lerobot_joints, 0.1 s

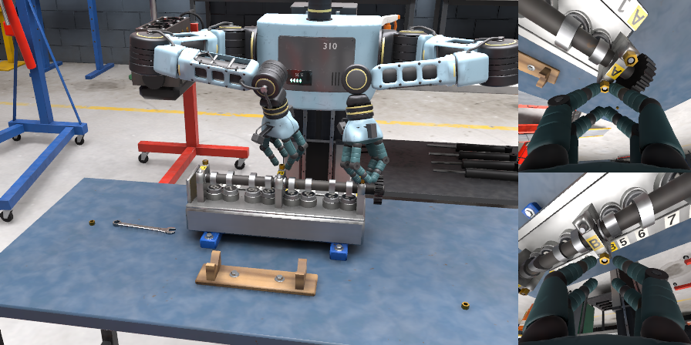R joints 97 36 -99 121 109 -77 -160, 309 -47 990, -27 14 -95, -47 -88 1, 21, tips 18 -18 131, 19 19 131, -19 18 131, -19 -18 131. L joints 98 45 -100 133 -103 92 -147, 382 147 988, 25 17 -95, -57 82 0, 8, tips 19 12 130, 19 -12 131, -19 -7 128, -19 6 128. Torso joints 722. Base. Camera 1542 127 1516, -89 -17 -41, -19 98 -1
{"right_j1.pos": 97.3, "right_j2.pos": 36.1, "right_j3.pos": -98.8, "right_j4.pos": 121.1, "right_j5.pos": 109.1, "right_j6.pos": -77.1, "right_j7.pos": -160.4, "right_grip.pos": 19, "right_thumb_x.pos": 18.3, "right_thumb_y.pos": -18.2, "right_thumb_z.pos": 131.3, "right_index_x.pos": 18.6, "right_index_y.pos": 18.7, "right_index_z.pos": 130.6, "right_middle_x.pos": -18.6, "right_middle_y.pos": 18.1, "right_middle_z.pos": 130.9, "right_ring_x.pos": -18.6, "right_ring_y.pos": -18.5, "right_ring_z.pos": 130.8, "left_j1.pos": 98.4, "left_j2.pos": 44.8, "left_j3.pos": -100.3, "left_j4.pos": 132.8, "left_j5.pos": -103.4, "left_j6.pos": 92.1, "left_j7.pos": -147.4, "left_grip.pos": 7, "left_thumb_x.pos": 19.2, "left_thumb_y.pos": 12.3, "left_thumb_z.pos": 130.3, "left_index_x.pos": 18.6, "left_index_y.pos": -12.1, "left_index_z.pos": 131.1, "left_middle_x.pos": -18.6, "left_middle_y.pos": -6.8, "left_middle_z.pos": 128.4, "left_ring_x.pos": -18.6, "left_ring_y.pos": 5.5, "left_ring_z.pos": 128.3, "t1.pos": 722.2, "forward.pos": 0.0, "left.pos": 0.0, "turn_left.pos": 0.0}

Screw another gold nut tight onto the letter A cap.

{"right_j1.pos": 97.4, "right_j2.pos": 36.7, "right_j3.pos": -98.9, "right_j4.pos": 121.6, "right_j5.pos": 108.7, "right_j6.pos": -76.0, "right_j7.pos": -156.6, "right_grip.pos": 10, "right_thumb_x.pos": 18.2, "right_thumb_y.pos": -12.2, "right_thumb_z.pos": 131.3, "right_index_x.pos": 18.6, "right_index_y.pos": 14.7, "right_index_z.pos": 130.6, "right_middle_x.pos": -18.6, "right_middle_y.pos": 13.1, "right_middle_z.pos": 130.9, "right_ring_x.pos": -18.6, "right_ring_y.pos": -14.4, "right_ring_z.pos": 130.8, "left_j1.pos": 97.9, "left_j2.pos": 42.6, "left_j3.pos": -99.4, "left_j4.pos": 130.3, "left_j5.pos": -100.5, "left_j6.pos": 95.6, "left_j7.pos": -134.6, "left_grip.pos": 0, "left_thumb_x.pos": 19.2, "left_thumb_y.pos": 11.3, "left_thumb_z.pos": 130.3, "left_index_x.pos": 18.6, "left_index_y.pos": -13.1, "left_index_z.pos": 131.1, "left_middle_x.pos": -18.6, "left_middle_y.pos": -7.8, "left_middle_z.pos": 128.4, "left_ring_x.pos": -18.6, "left_ring_y.pos": 4.5, "left_ring_z.pos": 128.3, "t1.pos": 722.3, "forward.pos": 0.1, "left.pos": -0.1, "turn_left.pos": 0.0}
